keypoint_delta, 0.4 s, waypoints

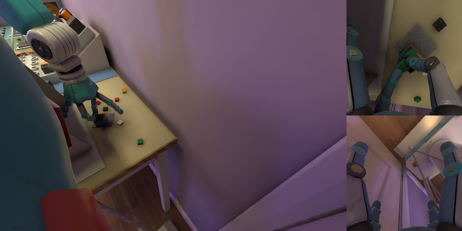R 185 516 -212, -1 100 -1, -68 0 73, 126, tips 0 -73 123, 72 0 123, 0 72 123, -72 0 123. L -251 329 334, 0 100 0, -10 0 99, 12, tips 0 13 123, 86 0 117, 0 -12 123, -83 0 118. Base. Head 47 45. Camera 1186, 0 71 71, 100 0 0

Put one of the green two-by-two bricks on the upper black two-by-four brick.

R500500500i500500500r500500500 L500499500499500510501500491t500506500i501500500m500495500r500500500 B500500500 E500500
